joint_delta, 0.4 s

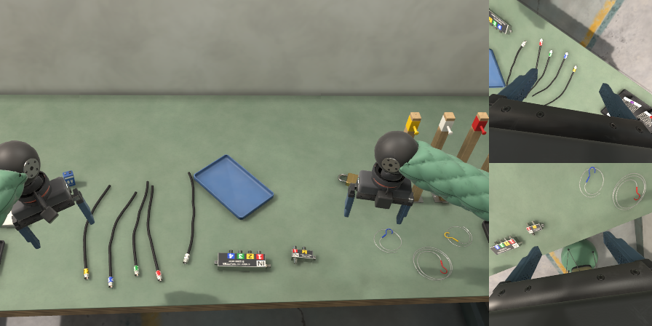R joints 102 32 -86 102 102 -98 71, 739 -38 1028, 0 0 -100, 0 -100 0, 110. L joints 24 101 -10 108 119 -95 47, 559 627 1058, 3 -27 -96, -49 84 -25, 110. Torso joints 508. Camera -135 227 2099, 67 3 -74, 12 -99 7

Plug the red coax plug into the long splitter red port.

R500500500500500500500500 L575475399470541533618500
